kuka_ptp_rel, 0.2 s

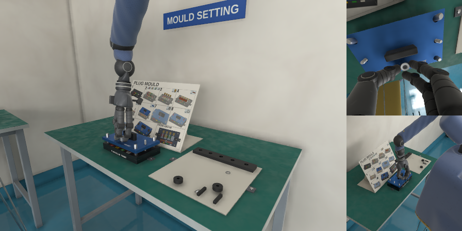R joints 104 25 -122 117 -68 9 -92, 589 -114 861, -18 -12 -98, 1 -99 12, 9, tips 0 -19 175, 15 20 179, -15 5 175. Torso joints 713. Base. Camera 378 -854 1136, 51 82 -26, 85 -53 -1

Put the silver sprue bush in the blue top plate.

PTP_REL {A1 -0.21, A2 -0.06, A3 -0.07, A4 -0.09, A5 0.08, A6 -0.20, A7 -0.01}
GRIP(0.0)
